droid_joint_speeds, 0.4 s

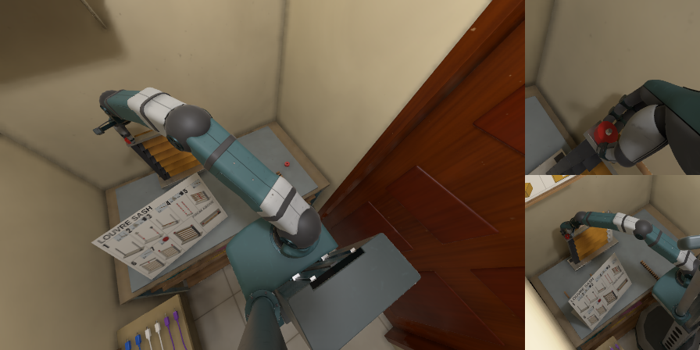R joints -29 51 57 34 11, 712 381 1144, -4 11 -99, 94 34 0, 23, tips 11 28 124, 21 67 125, 4 65 125. Torso joints 759. Base. Camera -1 140 1695, 45 -25 -86, -49 -87 0

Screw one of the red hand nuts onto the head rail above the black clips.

[0.04, -0.15, 0.39, -0.41, 0.83, 0.92, 0.007, 0.010, -0.003, -0.001, -0.006, -0.001, 0.000, -0.006, -0.002, 0.000, 0.000, 0.000, 0.000]
